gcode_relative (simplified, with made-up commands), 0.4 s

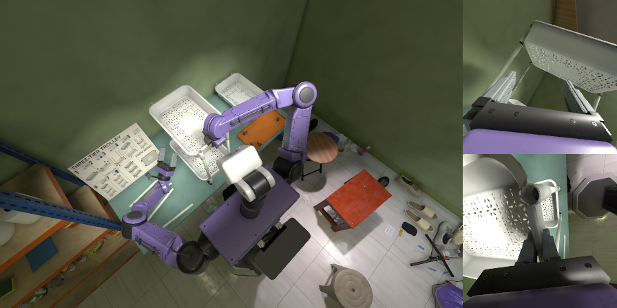R 395 -107 423, 27 -1 -96, -96 -1 -27, 16. L 588 63 267, 42 -71 57, -90 -24 36, 94. Base. Camera -21 129 1259, 34 -28 -90, -67 -74 -2

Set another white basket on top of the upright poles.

T1 G91 G1 X-1.1 Y-1.5 Z-2.8 A0.0 B0.0 C0.0 S0.5
